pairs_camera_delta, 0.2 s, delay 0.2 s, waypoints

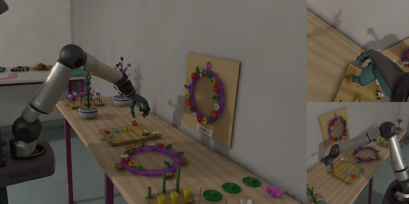R -78 70 1559, -3 96 26, 91 -8 41, 41, tips 15 18 124, 24 75 125, 6 75 125, -10 40 66, -22 39 59. Base. Camera 557, 3 -96 -26

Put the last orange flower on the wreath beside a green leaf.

position x=+4 y=-5 z=-10 rotation rx=-0.1 ry=-0.1 rz=+0.1 grip=+1 thumb thumb_x=+0 thumb_y=-1 thumb_z=+0 index index_x=+0 index_y=+0 index_z=+0 middle middle_x=+0 middle_y=+0 middle_z=+0 ring ring_x=+0 ring_y=+0 ring_z=+0 little little_x=+0 little_y=+0 little_z=+0 | base forward=-1 left=+0 turn_left=+0.0
